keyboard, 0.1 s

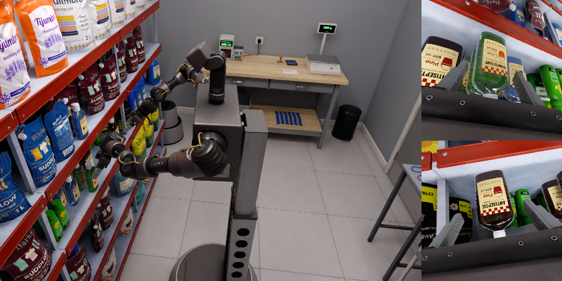R -470 1009 1604, -71 70 0, 1 0 -100, 110. L -540 1041 1208, -54 83 -17, 15 -10 -98, 83. Base. Camera 1154, 2 56 82, 100 -4 0

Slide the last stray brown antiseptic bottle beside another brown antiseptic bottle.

R> a15 f5 L> d9 r3 s5 e2
